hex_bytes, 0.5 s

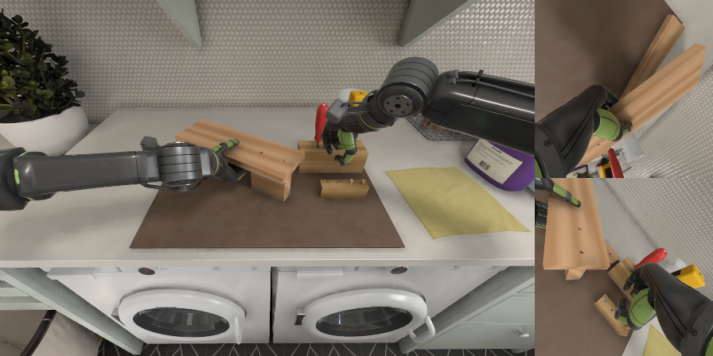R 156 313 426, 1 100 1, -34 0 94, 8, tips 17 31 106, 18 63 108, 6 44 74, -10 40 67, -22 39 60. L -85 325 485, 43 -3 90, 10 -99 -8, 12, tips 14 -33 124, 18 -60 125, 5 -59 124, -12 -57 121, -27 -56 109. Base. Head 0 41. Camera 438, 0 66 75, 100 0 0

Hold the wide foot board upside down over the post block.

800800800800800800EAF8008008008008008008008008008008008008008008008187967DB81F8658CCFFF8008008008008008008008008008098147FD80080E800800800800800800
